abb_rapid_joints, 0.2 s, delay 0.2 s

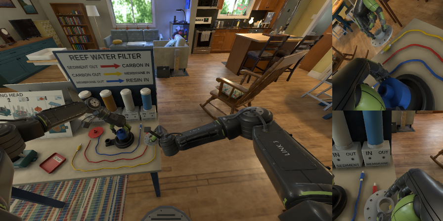R joints 81 16 -113 108 18 -65 148, 470 82 93, 17 58 -80, 96 -27 1, 17, tips 15 24 124, 15 66 125, 6 45 62, -10 43 56, -22 41 51. L joints 81 49 -101 69 130 -64 -88, 514 266 78, 2 0 -100, 4 100 0, 49, tips 22 -13 124, 23 -78 125, 6 -76 125, -10 -43 56, -22 -42 51. Torso joints 446. Base. Head 0 42. Camera 107 1 622, 74 0 -67, 0 -100 0
T_ROB_R: MoveAbsJ [81.3,15.5,-112.9,107.9,17.9,-65.4,148.5], vmax, fine, tool0;
T_ROB_R: g_MoveTo 16.6;
T_ROB_R: Set_thumb [14.9,23.9,124.0];
T_ROB_R: Set_index [14.8,66.3,125.1];
T_ROB_R: Set_middle [6.4,44.7,62.4];
T_ROB_R: Set_ring [-10.0,43.2,55.5];
T_ROB_R: Set_little [-21.8,41.5,50.9];
T_ROB_L: MoveAbsJ [81.1,49.2,-100.6,69.1,129.9,-63.9,-87.6], vmax, fine, tool0;
T_ROB_L: g_MoveTo 49.1;
T_ROB_L: Set_thumb [22.2,-12.9,124.2];
T_ROB_L: Set_index [22.7,-77.7,125.4];
T_ROB_L: Set_middle [5.8,-76.2,124.6];
T_ROB_L: Set_ring [-10.5,-42.8,55.9];
T_ROB_L: Set_little [-22.0,-41.7,50.7];
Set_torso [446.1];
Set_base [0.0,0.0,0.0];
Set_head [-0.1,42.0];

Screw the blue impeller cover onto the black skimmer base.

T_ROB_R: g_MoveTo 1.4;
T_ROB_R: Set_thumb [15.8,41.1,119.8];
T_ROB_R: Set_index [17.4,49.3,119.4];
T_ROB_R: Set_middle [6.4,44.8,62.9];
T_ROB_R: Set_ring [-10.1,43.5,55.3];
T_ROB_R: Set_little [-21.3,41.3,51.2];
T_ROB_L: MoveAbsJ [80.8,49.0,-100.5,68.6,130.1,-64.4,-88.6], vmax, fine, tool0;
T_ROB_L: g_MoveTo 50.9;
T_ROB_L: Set_thumb [22.0,-10.5,124.3];
T_ROB_L: Set_index [22.8,-81.0,125.6];
T_ROB_L: Set_middle [5.7,-78.9,124.7];
T_ROB_L: Set_ring [-9.8,-42.3,56.1];
T_ROB_L: Set_little [-21.4,-40.9,51.4];
Set_base [0.0,-0.1,0.0];
